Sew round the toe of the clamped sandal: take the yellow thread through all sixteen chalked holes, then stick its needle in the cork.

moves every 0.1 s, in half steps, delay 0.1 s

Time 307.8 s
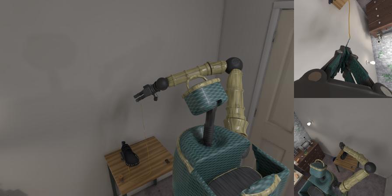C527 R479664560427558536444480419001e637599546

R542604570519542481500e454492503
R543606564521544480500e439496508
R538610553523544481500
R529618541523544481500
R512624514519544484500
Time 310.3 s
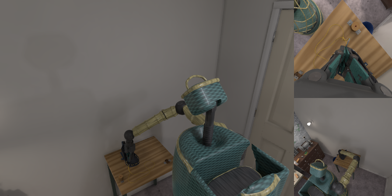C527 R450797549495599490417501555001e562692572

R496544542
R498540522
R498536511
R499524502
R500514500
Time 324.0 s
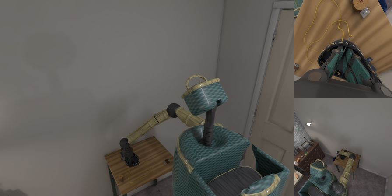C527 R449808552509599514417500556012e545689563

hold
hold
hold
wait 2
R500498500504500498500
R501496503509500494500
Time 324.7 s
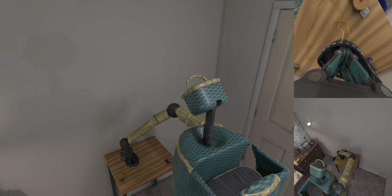C527 R449808552510598515417500556001e544689562

R505494508513500489500
R509494512517500487500
R511496516515500490500
R514500520510500495500
R518498525501500498500
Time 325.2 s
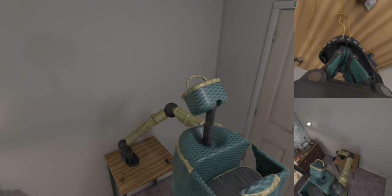C527 R451807556518595526417500556001e539685559

R518492528493498503500
R518482528484498511500
R512474519475500518500
R501480503471500520500
R486494484470500519500
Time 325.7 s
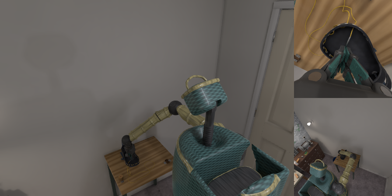C527 R454803561509599514417500555001e553686567

R475508471470500519500
R473516467471500520500
R482520475479500515500
R491520488488500509500
R497516493492500505500
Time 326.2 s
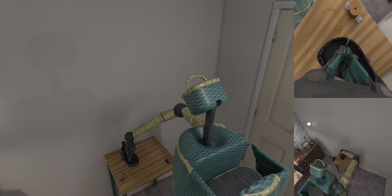C527 R449807554494599490416500555001e560697570

R499510497
hold
R500502500500500500510
R500500500500500500506
hold
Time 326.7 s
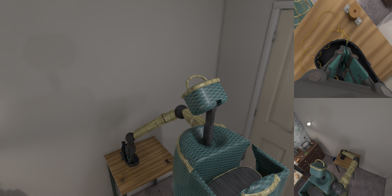C527 R449809554493599488417501555013e561698571

hold
R500498500
R498492499498500503500
R499482497494500506500
R497470493485500510500
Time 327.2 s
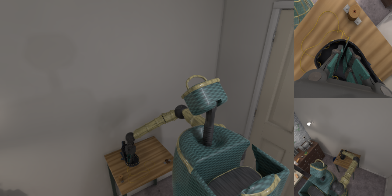C527 R449807554491599486417500555012e563698571

R493460489478500513500
R490466482474500517500
R484476476471500520500
R483486474469500521500
R482490475469500521500
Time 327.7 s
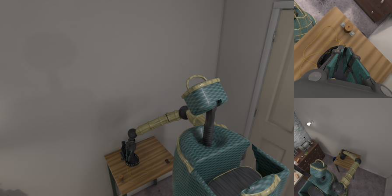C527 R445799549476590464416500555012e573707574

R482496475470500519500
R483500473472500518500
R488502481480500514500
R495502490488500509500
R497500493494500506500
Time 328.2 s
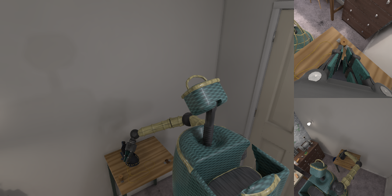C527 R442799544465577447416500555012e578721572

hold
hold
R498500499
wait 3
R499504497
R498506496498502499500
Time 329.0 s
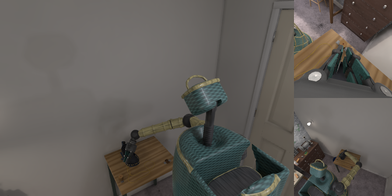C527 R442799543464576445416500555012e578722572

R496508495
R496508495500502500500
hold
hold
hold
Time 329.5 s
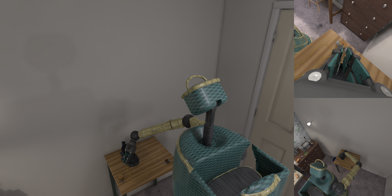C527 R441801542463575445417500556012e577723572

R500500500500500500488
hold
hold
R501500498
hold
hold
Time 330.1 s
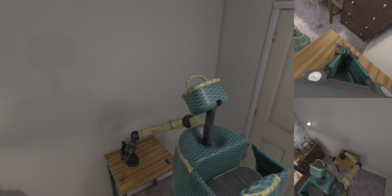C527 R441801542463575445417500556001e578723572

hold
R498498499507496497500
R498496499514488492500
R500494496526478483500e448448497
R503492495537466481500
R508494498541456483500
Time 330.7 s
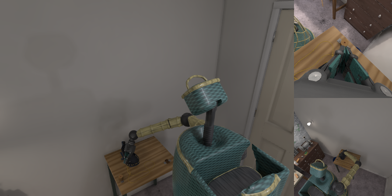C527 R441800542476585453411500546001e569713571

R513494501536446487500
R516496505526440492500
R516498508516436496500
R520500510508434498500
R520500510504432500500
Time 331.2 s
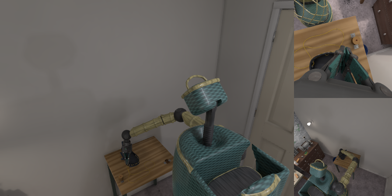C527 R446799543504595470401500488001e557704568

R519500514503432502500
R519500514503434502500
R518502516503434499500
R518502516503432499500
R517502518503432502500
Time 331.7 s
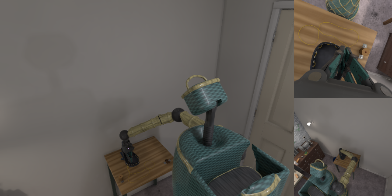C527 R451799547518596478422500437001e553702566

R516500519502434504500
R515500521501434503500
R514500523502432501500
R513502522503434502500
R511500521502432504500
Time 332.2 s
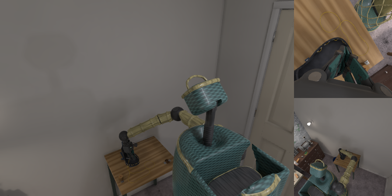C527 R455800553524597495480500402001e552698566

R510500522501432503500
R509500524499434502500
R505502522499434502500e510498506
R504504521501434503500e512498507
R501514514501442503500e507500504
